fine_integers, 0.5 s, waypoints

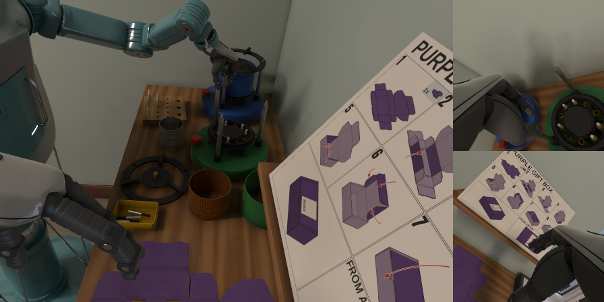R 523 -408 445, 29 0 -96, 96 0 29, 96, tips 15 -12 123, 21 106 124, 4 106 125. L 588 302 264, 0 0 -100, -71 -71 0, 7, tips 15 -31 124, 16 -63 126, 6 -44 74. Base. Camera 654 -555 710, -3 78 -63, 99 12 10
52337,-40792,44531,20604,20627,3121,9600,1503,-1201,12308,2121,10563,12425,405,10632,12533,58797,30237,26431,29022,-11992,-42,740,1502,-3114,12415,1559,-6310,12564,605,-4397,7398,0,0,0

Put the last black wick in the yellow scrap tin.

52344,-40776,44529,20602,20629,3120,9600,1500,-1198,12309,2123,10560,12426,403,10631,12534,58843,30315,11780,29025,-11997,-48,771,1512,-3152,12418,1530,-6231,12566,570,-4414,7364,-14,14,-1
